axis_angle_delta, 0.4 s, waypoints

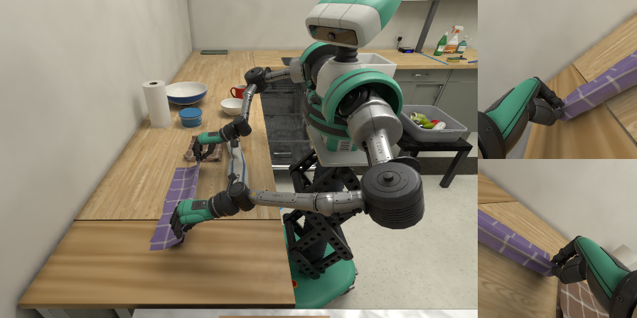R 518 8 973, 41 0 -91, 91 1 41, 0, tips 13 39 124, 23 52 126, 4 52 126, -12 47 122, -27 48 109. L 518 366 975, 42 1 -91, -91 -1 -42, 0, tips 14 -35 125, 22 -48 125, 4 -50 125, -12 -47 122, -28 -49 109. Base. Camera 337 856 1557, 2 -82 -57, -100 -2 -1

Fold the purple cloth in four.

right position: -2.6 -0.1 -2.0; rotation: 0.13 -0.99 -0.01 1.6; thumb: 0.4 1.9 -0.8; index: -0.2 -1.3 -0.5; middle: 0.0 -0.7 -0.3; ring: 0.0 0.0 0.0; little: 0.0 0.0 0.0
left position: -2.6 0.0 -2.1; rotation: -0.20 0.98 -0.05 1.8; gripper: 0.1; thumb: 0.3 -2.3 -0.9; index: -0.3 1.2 -0.5; middle: 0.0 0.5 -0.3; ring: 0.0 0.0 0.0; little: 0.0 0.0 0.0
base: 0.0 0.0 0.0
